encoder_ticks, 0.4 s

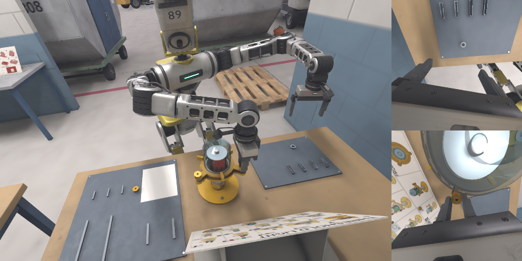R joints 106 11 -109 69 -70 81 -13, 523 -43 160, 0 0 -100, -91 41 0, 25. L joints 111 60 -109 91 -79 89 -9, 466 347 178, 0 0 -100, -62 -79 0, 110. Torso joints 368. Base. Camera 850 -358 676, -71 33 -63, 49 87 -10
3249,2174,803,2828,1254,2969,1904,25,3313,2732,805,3086,1145,3064,1947,110,368,0,0,2048

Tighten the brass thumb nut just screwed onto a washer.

3275,2161,754,2824,1300,2943,2475,0,3314,2731,805,3085,1145,3064,1947,110,368,0,0,2048
